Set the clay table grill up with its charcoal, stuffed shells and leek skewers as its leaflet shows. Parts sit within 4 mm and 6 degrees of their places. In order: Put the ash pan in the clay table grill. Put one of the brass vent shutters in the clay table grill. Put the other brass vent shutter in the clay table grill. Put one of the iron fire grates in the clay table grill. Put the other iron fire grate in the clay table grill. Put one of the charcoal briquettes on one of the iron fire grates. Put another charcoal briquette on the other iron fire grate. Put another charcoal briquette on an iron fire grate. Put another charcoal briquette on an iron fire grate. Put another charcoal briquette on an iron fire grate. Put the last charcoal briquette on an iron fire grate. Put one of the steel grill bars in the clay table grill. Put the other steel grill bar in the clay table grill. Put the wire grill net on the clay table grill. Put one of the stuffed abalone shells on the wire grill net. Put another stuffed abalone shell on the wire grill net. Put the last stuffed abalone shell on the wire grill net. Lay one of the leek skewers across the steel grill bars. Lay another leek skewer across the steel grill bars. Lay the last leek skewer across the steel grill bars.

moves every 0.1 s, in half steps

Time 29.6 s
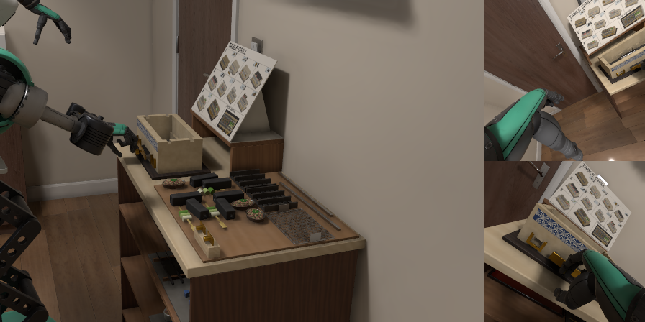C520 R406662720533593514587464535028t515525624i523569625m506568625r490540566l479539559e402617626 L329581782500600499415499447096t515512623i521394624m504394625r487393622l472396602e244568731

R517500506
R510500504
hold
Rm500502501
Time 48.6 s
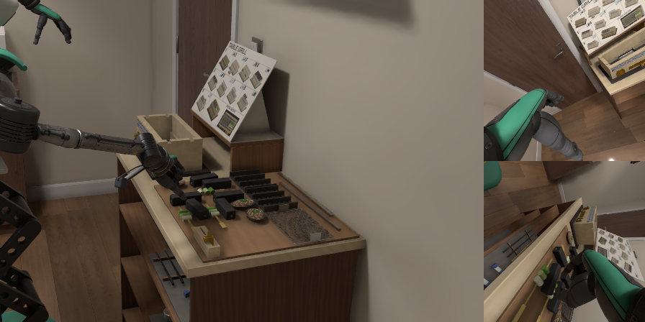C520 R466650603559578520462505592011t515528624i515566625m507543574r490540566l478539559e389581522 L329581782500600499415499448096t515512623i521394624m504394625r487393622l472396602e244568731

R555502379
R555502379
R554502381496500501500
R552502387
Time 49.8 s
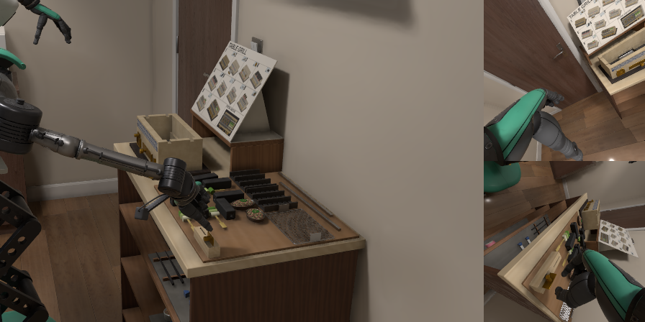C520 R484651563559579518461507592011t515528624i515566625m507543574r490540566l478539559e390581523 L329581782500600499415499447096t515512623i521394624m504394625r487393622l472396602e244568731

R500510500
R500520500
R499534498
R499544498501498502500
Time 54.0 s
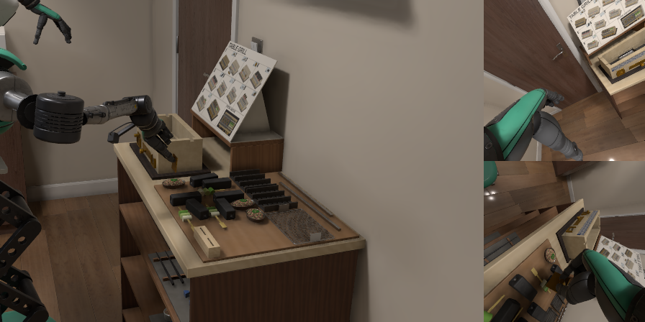C520 R452638644563577509462521590001t515534624i516555625m507545563r490543556l478542551e410580540 L329580782500600500415500447096t515512623i521394624m504394625r487393622l472396602e244568731

R435488619494502496500t501509497i501492497
R434492621497502497500t501507498i501493498
R434500621497502497500t501509497i502491497
R436508620497500497500t501510497i502489496e544504636
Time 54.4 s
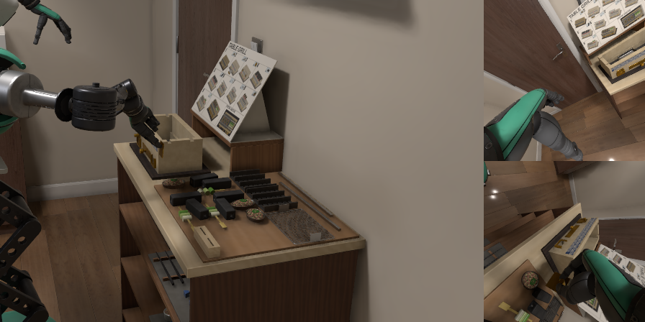C520 R439637668565576505464526590001t515534624i516556626m507545563r490543556l478542551e423581562 L329581782500600499415499447096t515512623i521394624m504394625r487393622l472396602e244567731

R438516620495500498500t501511496i502488495e531506641
R447528616497500497500t501513496i502486495e516512638
R456534606
R471536578t501514496
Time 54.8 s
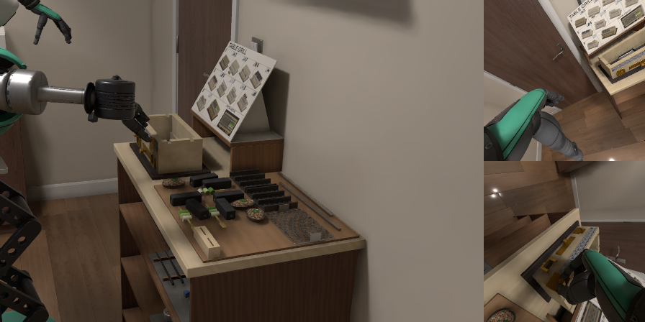C520 R428642691567575502465529589000t515534624i516555626m507545563r490543556l478542551e427583589 L329581782500600499415499447096t515512623i521394624m504394625r487393622l472396602e244568731

R484526552
R494516524
hold
Rt501509497i501490496m500501499
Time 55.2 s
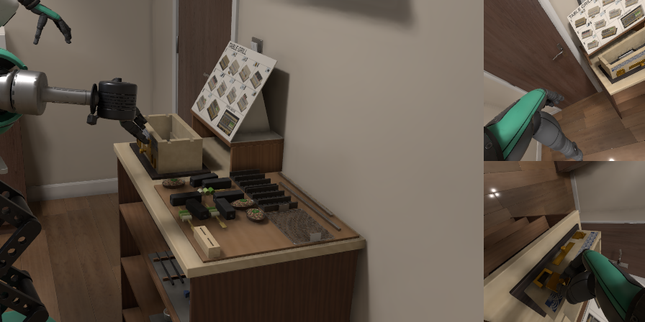C520 R426645698567574503465528589000t515535624i516556626m507545563r490543556l478542551e426585596 L329581782500600499415499447096t515512623i521394624m504394625r487393622l472396602e244568731

Rt501505499i501494498
Rm500500501r500500501
R500500500495498493500t501506498m500499502l501499501
R498504501488498481500
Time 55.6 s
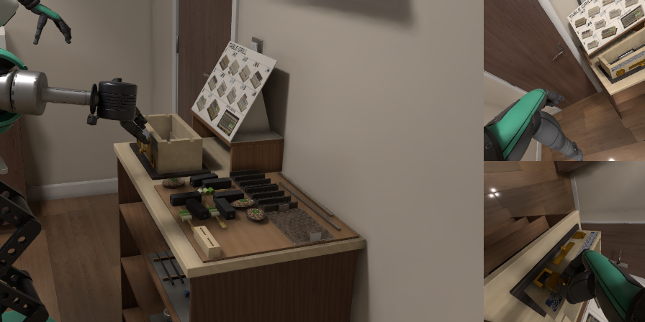C520 R426645698568574503464529589001t516534624i517556626m507545564r490543557l478542551e426585597 L329581782500600499415499447096t515512623i521394624m504394625r487393622l472396602e244568731

R504506505487498477500
R512510508491498482500i501493498r500499500
R516514509494498490500m500500501
R512516504
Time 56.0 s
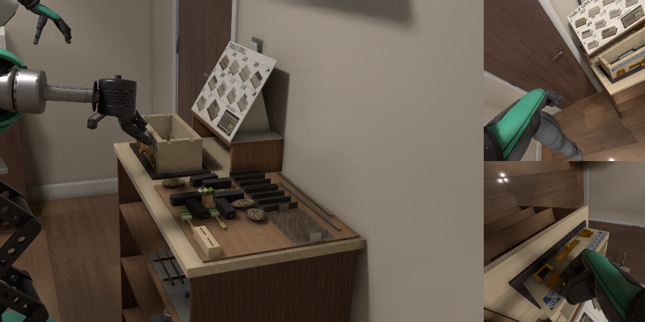C520 R428647699576565499467540586001t516534624i517556626m507544565r490542557l479541552e425585602 L329581782500600499415499447096t515512623i521394624m504394625r487393622l472396602e244568731

R505514502502500499500
R502512499508500503500
R501510497513500506500
R502508495518500508500
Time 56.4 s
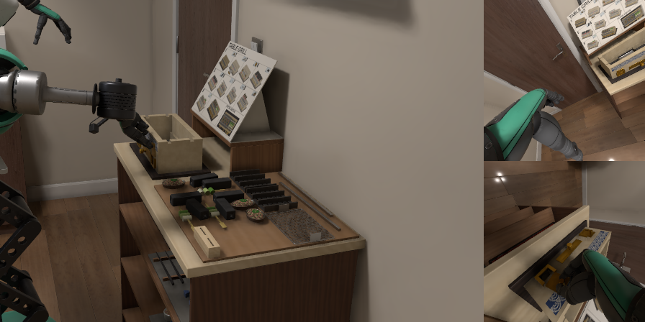C520 R429650700575566501467536587001t516534624i517556626m507544565r490542557l479541552e425587600 L329581782500600499415499447096t515512623i521394624m504394625r487393622l472396602e244568731

R504508494520500507500
R503510492518500508500
R503516492515500505500
R503518492510500504500e501510480
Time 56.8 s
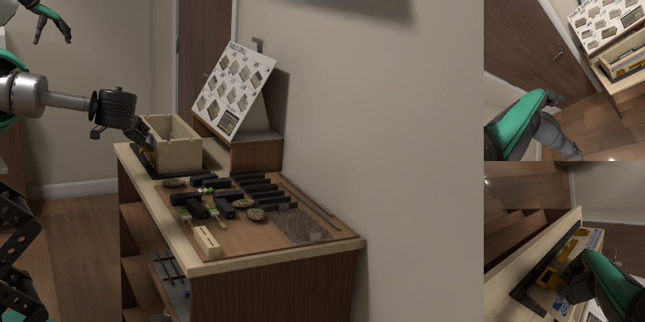C520 R429652699572569510465523591001t516534624i517556626m507544565r490542557l479541552e426591594 L329580782500600499415499447096t515512623i521394624m504394625r487393622l472396602e244568731

R502522495
R502518499503500501500
R500514500
R500506500
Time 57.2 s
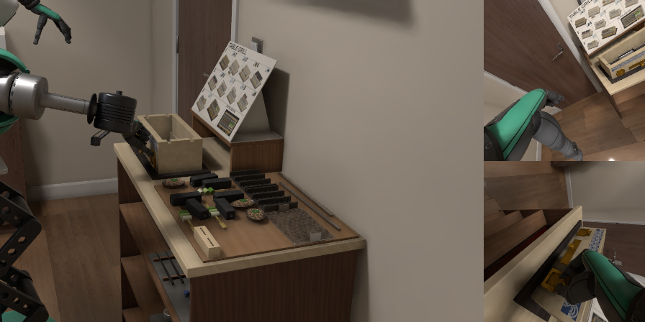C520 R429656698571569511465520591001t516534624i517556626m507544565r490542557l479541552e426593593 L329581782500600499415499447096t515512623i521394624m504394625r487393622l472396602e244568731

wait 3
Rt500503499i500497499
Rt500501500i500499500
Rt500499500i500501500
Rt500498500i500502500
Rt500498500i500502500
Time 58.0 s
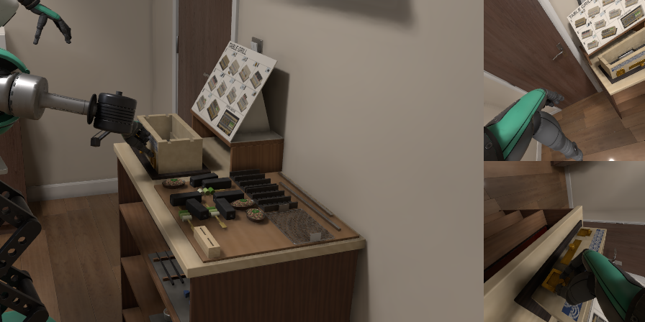C520 R429656698571569512465520591003t516532624i517557626m507544565r490542557l479541552e426593593 L329581782500600499415499447096t515512623i521394624m504394625r487393622l472396602e244568731

Rt500497500i500503500
Rt500495500i499509499m500499503r500499502l500499502
Rt500497500i498510499m500498504r500499504l500499504
Rt500499500i498510499m500500503l500499503
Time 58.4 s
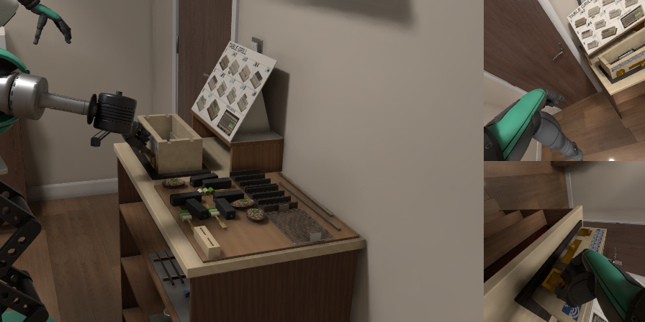C520 R429656698571569511465521591009t515528624i516562624m507543568r490541560l478540554e426593592 L329581782500600499415499447096t515512623i521394624m504394625r487393622l472396602e244568731

Ri498509500m500500502
R498498501i498508501m500500502r500500502l500500502
R493496499
R483486494i498507502m499500502r500500502
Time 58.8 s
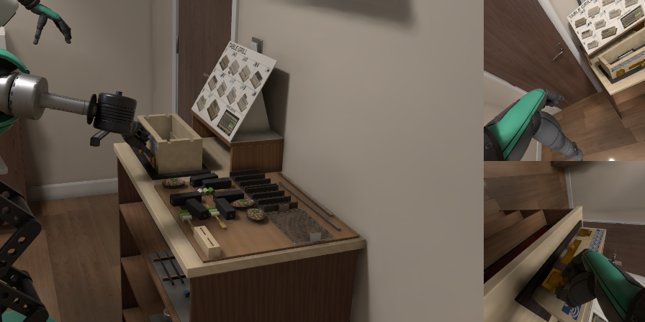C520 R429656698571569512465520591012t515528624i515569625m507543571r490541563l478540557e426593592 L329581782500600499415499447096t515512623i521394624m504394625r487393622l472396602e244568731

R473474487i500500501m499500502r500500502l501500502
R477452479500500504500i501496500m500500502r500500502
R493434471499500509500i501494500m500500502r500500502
R519420460498502516500l500499501
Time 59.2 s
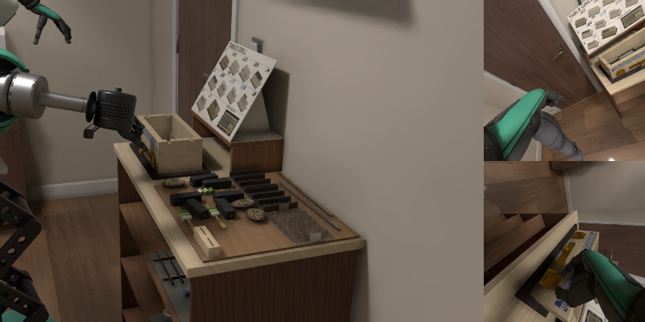C520 R425647694569571512464520591012t515528624i515568625m506543573r490541565l479540559e427589588 L329581782500600499415499447096t515512623i521394624m504394625r487393622l472396602e244568731

R543414452497502520500m500501502r500499501
R561416448496502523500m500501501e498442430
R569424442496502523500
R563440449497502520500
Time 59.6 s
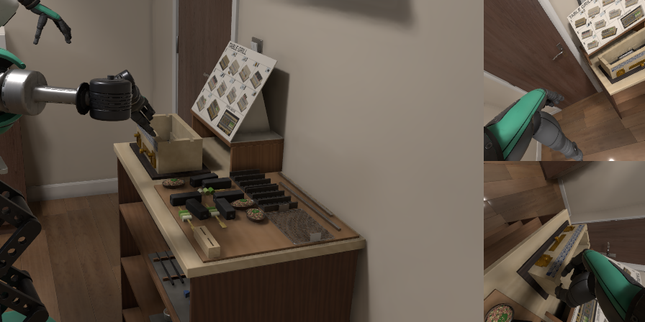C520 R435632684559581509463517591011t515528624i515565626m506544574r490540566l478539560e426579575 L329580782500600499415499447096t515512623i521394624m504394625r487393622l472396602e244568731

R546460460498502516500
R530478477
hold
R504498499
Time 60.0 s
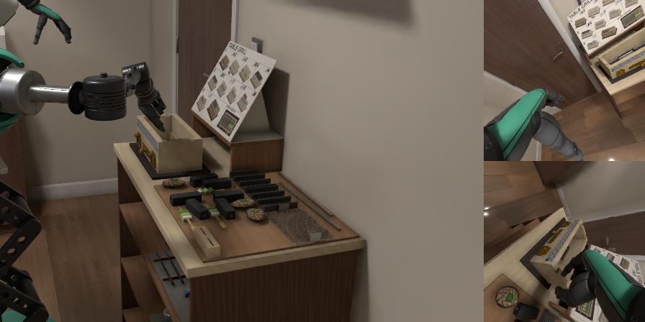C520 R441627678553585508463515592011t515528624i515565626m506544574r490540566l478539560e425577569 L329581782500600499415499447096t515512623i521394624m504394625r487393622l472396602e244568731

hold
hold
hold
B504502500
B510504500
